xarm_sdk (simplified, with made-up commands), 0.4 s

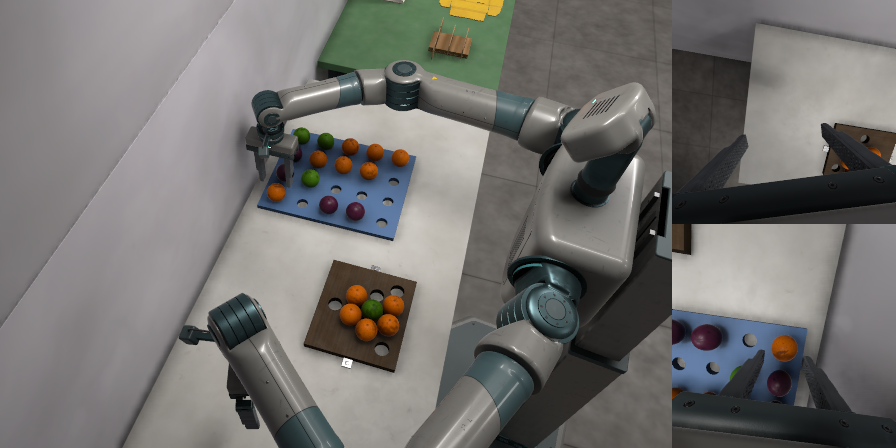R 774 -91 886, -1 0 -100, 99 12 -1, 67. L 502 505 1073, 0 0 -100, 41 -91 0, 128. Camera 244 782 2079, 21 -54 -81, -92 -40 2
right.set_servo_cartesian([774.0, -91.1, 885.8, -179.6, 0.0, 96.9])
right.set_gripper_position(446)
left.set_servo_cartesian([501.9, 504.6, 1072.7, -180.0, 0.1, 24.4])
left.set_gripper_position(850)

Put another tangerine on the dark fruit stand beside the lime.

right.set_servo_cartesian([773.7, -90.7, 861.1, -180.3, 0.2, 96.5])
left.set_servo_cartesian([501.8, 504.3, 1072.9, -180.0, 0.1, 24.4])
